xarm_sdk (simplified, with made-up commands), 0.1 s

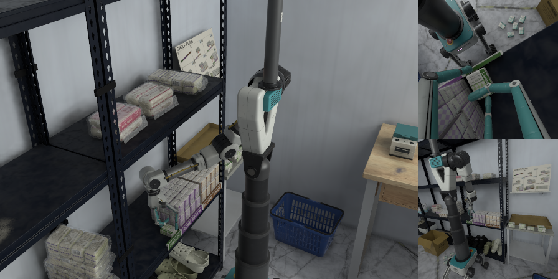R 396 114 706, -26 0 -97, 84 50 -22, 77, tips 0 -47 200, -31 -18 157, -45 26 200. Base. Camera -551 1479 2117, 41 -77 -49, -89 -46 0
arm.set_servo_cartesian([395.6, 114.4, 705.6, -166.9, -7.3, 118.8])
arm.set_gripper_position(374)
arm.move_thumb(0.0, -47.1, 199.6)
arm.move_index(-31.0, -17.5, 157.1)
arm.move_middle(-44.9, 26.3, 199.8)
base.move(0.0, 0.0, 0.0)

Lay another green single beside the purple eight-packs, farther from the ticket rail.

arm.set_servo_cartesian([393.6, 114.6, 713.8, -166.8, -7.4, 118.8])
arm.move_thumb(0.0, -47.5, 199.3)
arm.move_index(-31.0, -17.5, 157.0)
arm.move_middle(-44.7, 26.0, 199.8)
base.move(-0.2, -0.1, 0.0)
